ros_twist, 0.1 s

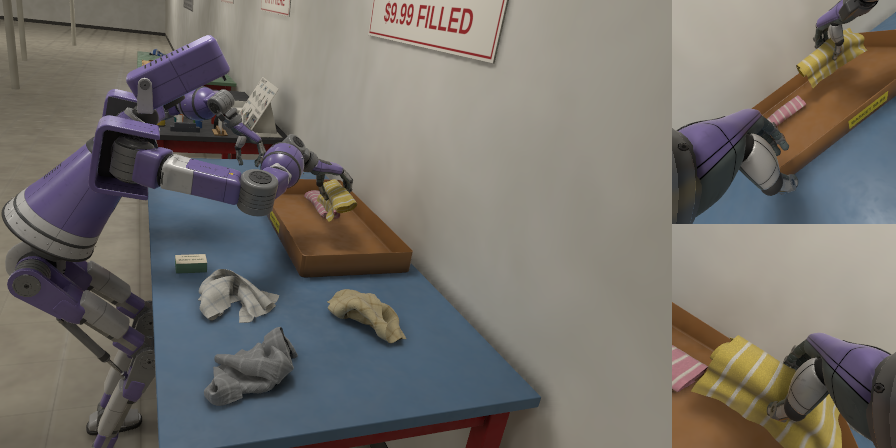R 686 -35 152, 36 2 -93, 93 0 36, 49, tips 16 14 124, 21 80 125, 4 78 125, -13 76 121. L 456 245 162, -1 -7 -100, -99 13 0, 39, tips 15 -20 124, 21 -74 125, 4 -74 125, -13 -74 122. Base. Camera 105 -1541 694, 34 86 -37, 94 -32 12

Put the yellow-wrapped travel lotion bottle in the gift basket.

right_twist: {linear: {x: 0.121, y: -0.005, z: -0.039}, angular: {x: 0.04, y: -0.21, z: 0.00}}
right_gripper: {position: 0.034}
right_thumb: {thumb_x: 0.000, thumb_y: 0.000, thumb_z: 0.000}
right_index: {index_x: 0.000, index_y: 0.000, index_z: 0.000}
right_middle: {middle_x: 0.000, middle_y: 0.000, middle_z: 0.000}
right_ring: {ring_x: 0.000, ring_y: 0.000, ring_z: 0.000}
left_twist: {linear: {x: 0.000, y: 0.000, z: 0.000}, angular: {x: 0.00, y: 0.00, z: 0.00}}
left_gripper: {position: 0.039}
left_thumb: {thumb_x: 0.000, thumb_y: 0.000, thumb_z: 0.000}
left_index: {index_x: 0.000, index_y: 0.000, index_z: 0.000}
left_middle: {middle_x: 0.000, middle_y: 0.000, middle_z: 0.000}
left_ring: {ring_x: 0.000, ring_y: 0.000, ring_z: 0.000}
cmd_vel: {linear: {x: 0.000, y: 0.000}, angular: {z: 0.00}}
